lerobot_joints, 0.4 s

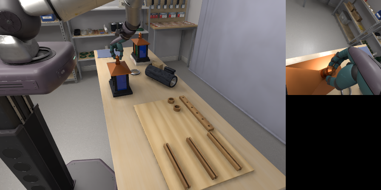R joints -15 73 57 85 -25 46 -82, 287 448 226, 1 0 -100, -82 57 -1, 24, tips 15 27 124, 23 66 126, 7 66 126, -10 40 66, -21 39 59. Torso joints 843. Base. Camera 367 -487 578, 7 82 -56, 100 -8 1
{"j1.pos": -15.4, "j2.pos": 73.3, "j3.pos": 57.0, "j4.pos": 85.2, "j5.pos": -24.7, "j6.pos": 46.0, "j7.pos": -82.3, "grip.pos": 25, "thumb_x.pos": 15.2, "thumb_y.pos": 26.6, "thumb_z.pos": 124.5, "index_x.pos": 23.5, "index_y.pos": 66.2, "index_z.pos": 125.9, "middle_x.pos": 6.7, "middle_y.pos": 65.6, "middle_z.pos": 125.8, "ring_x.pos": -10.0, "ring_y.pos": 40.4, "ring_z.pos": 66.4, "little_x.pos": -21.3, "little_y.pos": 38.9, "little_z.pos": 59.2, "t1.pos": 842.7, "forward.pos": 0.0, "left.pos": 0.0, "turn_left.pos": 0.0}

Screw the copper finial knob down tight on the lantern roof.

{"j1.pos": -14.6, "j2.pos": 66.2, "j3.pos": 50.9, "j4.pos": 95.7, "j5.pos": -21.2, "j6.pos": 24.9, "j7.pos": -64.3, "grip.pos": 7, "thumb_x.pos": 16.1, "thumb_y.pos": 36.8, "thumb_z.pos": 121.7, "index_x.pos": 22.8, "index_y.pos": 59.1, "index_z.pos": 124.2, "middle_x.pos": 5.7, "middle_y.pos": 59.6, "middle_z.pos": 123.3, "ring_x.pos": -10.0, "ring_y.pos": 40.4, "ring_z.pos": 63.4, "little_x.pos": -21.3, "little_y.pos": 38.9, "little_z.pos": 57.2, "t1.pos": 842.7, "forward.pos": -0.1, "left.pos": 0.0, "turn_left.pos": 0.0}
